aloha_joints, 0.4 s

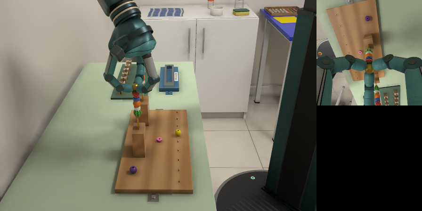R joints 14 55 30 37 -102 66, 607 -63 186, 1 1 -100, 20 -98 0, 12, tips 0 -14 137, 13 7 137, -12 7 137. Torso joints 811. Base. Camera 927 484 504, -50 -71 -49, -81 58 -3
[0.242, 0.954, 0.520, 0.640, -1.772, 1.157, 0.08, 0.000, -0.014, 0.137, 0.013, 0.007, 0.137, -0.012, 0.007, 0.137, 0.811, 0.000, 0.000, 0.000]

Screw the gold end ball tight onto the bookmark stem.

[0.253, 0.709, 1.023, 0.690, -1.590, 1.790, 0.00, 0.000, -0.012, 0.134, 0.009, 0.005, 0.134, -0.008, 0.004, 0.133, 0.811, 0.000, 0.000, 0.000]
